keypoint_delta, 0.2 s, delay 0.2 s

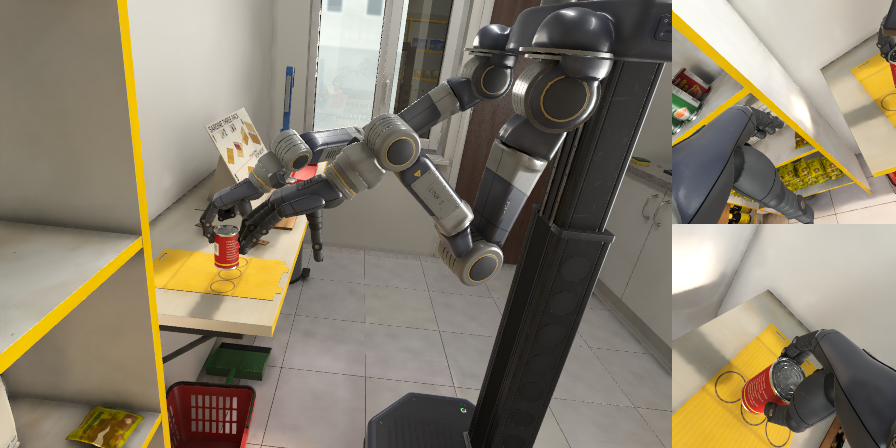R -204 404 825, -9 100 -3, -98 -10 -16, 46, tips 15 17 124, 24 78 125, 6 78 125, -10 43 56, -22 42 51. L -58 302 593, -18 98 -2, 98 18 10, 96, tips 15 12 123, 21 -106 124, 4 -106 125, -13 -107 122, -28 -104 102. Camera 1348, 3 39 92, 100 -9 0

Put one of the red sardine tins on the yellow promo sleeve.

R497525464487499501516503504t501520496i499490498m500491498r500500500l500500500 L500500500
